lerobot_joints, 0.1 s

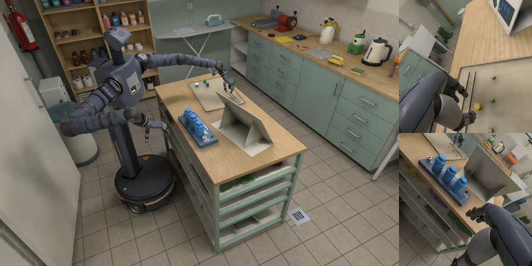R joints 125 89 -114 111 115 -68 -36, 432 -363 1093, 0 0 -100, 56 83 0, 96, tips 15 -12 123, 21 106 124, 4 106 125, -13 107 122, -28 104 102. L joints 68 55 -73 51 101 -49 -34, 657 484 914, 0 0 -100, -94 34 1, 17, tips 15 -24 125, 15 -69 126, 7 -43 74, -10 -40 66, -21 -39 60. Torso joints 728. Base. Camera 994 -1260 1930, -26 73 -63, 96 29 -5
{"right_j1.pos": 124.9, "right_j2.pos": 89.1, "right_j3.pos": -114.5, "right_j4.pos": 111.1, "right_j5.pos": 115.1, "right_j6.pos": -68.5, "right_j7.pos": -35.8, "right_grip.pos": 100, "right_thumb_x.pos": 15.0, "right_thumb_y.pos": -12.0, "right_thumb_z.pos": 123.1, "right_index_x.pos": 21.1, "right_index_y.pos": 105.7, "right_index_z.pos": 124.2, "right_middle_x.pos": 4.0, "right_middle_y.pos": 106.2, "right_middle_z.pos": 125.3, "right_ring_x.pos": -12.5, "right_ring_y.pos": 106.7, "right_ring_z.pos": 121.6, "right_little_x.pos": -28.1, "right_little_y.pos": 104.4, "right_little_z.pos": 102.2, "left_j1.pos": 68.3, "left_j2.pos": 55.4, "left_j3.pos": -73.0, "left_j4.pos": 51.3, "left_j5.pos": 100.7, "left_j6.pos": -49.2, "left_j7.pos": -33.8, "left_grip.pos": 18, "left_thumb_x.pos": 14.9, "left_thumb_y.pos": -24.3, "left_thumb_z.pos": 124.5, "left_index_x.pos": 15.2, "left_index_y.pos": -69.2, "left_index_z.pos": 125.8, "left_middle_x.pos": 6.5, "left_middle_y.pos": -43.4, "left_middle_z.pos": 74.0, "left_ring_x.pos": -9.6, "left_ring_y.pos": -40.3, "left_ring_z.pos": 66.4, "left_little_x.pos": -21.1, "left_little_y.pos": -38.7, "left_little_z.pos": 59.9, "t1.pos": 728.3, "forward.pos": 0.0, "left.pos": 0.0, "turn_left.pos": 0.0}

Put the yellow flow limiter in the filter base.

{"right_j1.pos": 124.9, "right_j2.pos": 89.1, "right_j3.pos": -114.5, "right_j4.pos": 111.1, "right_j5.pos": 115.1, "right_j6.pos": -68.5, "right_j7.pos": -35.8, "right_grip.pos": 100, "right_thumb_x.pos": 14.9, "right_thumb_y.pos": -11.9, "right_thumb_z.pos": 123.1, "right_index_x.pos": 21.1, "right_index_y.pos": 105.6, "right_index_z.pos": 124.3, "right_middle_x.pos": 3.9, "right_middle_y.pos": 106.2, "right_middle_z.pos": 125.3, "right_ring_x.pos": -12.6, "right_ring_y.pos": 106.7, "right_ring_z.pos": 121.6, "right_little_x.pos": -28.2, "right_little_y.pos": 104.3, "right_little_z.pos": 102.2, "left_j1.pos": 67.7, "left_j2.pos": 55.1, "left_j3.pos": -72.8, "left_j4.pos": 50.9, "left_j5.pos": 100.8, "left_j6.pos": -48.7, "left_j7.pos": -34.2, "left_grip.pos": 17, "left_thumb_x.pos": 14.8, "left_thumb_y.pos": -24.3, "left_thumb_z.pos": 124.5, "left_index_x.pos": 15.1, "left_index_y.pos": -68.9, "left_index_z.pos": 125.8, "left_middle_x.pos": 6.5, "left_middle_y.pos": -43.2, "left_middle_z.pos": 73.7, "left_ring_x.pos": -9.7, "left_ring_y.pos": -40.4, "left_ring_z.pos": 66.4, "left_little_x.pos": -21.8, "left_little_y.pos": -39.5, "left_little_z.pos": 59.1, "t1.pos": 728.3, "forward.pos": -0.1, "left.pos": 0.1, "turn_left.pos": 0.0}
